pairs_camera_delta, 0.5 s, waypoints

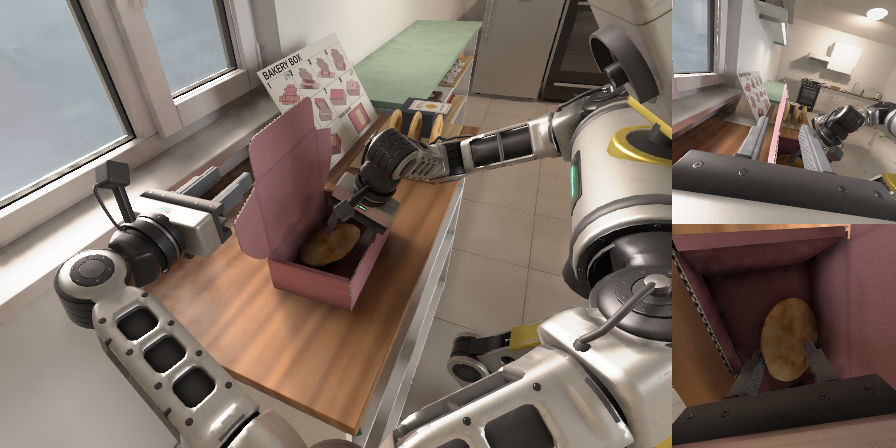R 17 24 711, -33 62 71, -86 -51 5, 54. L -148 -60 508, 40 -59 70, 91 20 -35, 43. Base. Camera 525, -5 -78 -63

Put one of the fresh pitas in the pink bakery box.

R: position x=+6 y=-21 z=-16 rotation rx=-8.0 ry=+12.0 rz=-14.2 | L: position x=+0 y=+0 z=+0 | base forward=+0 left=+0 turn_left=+0.0
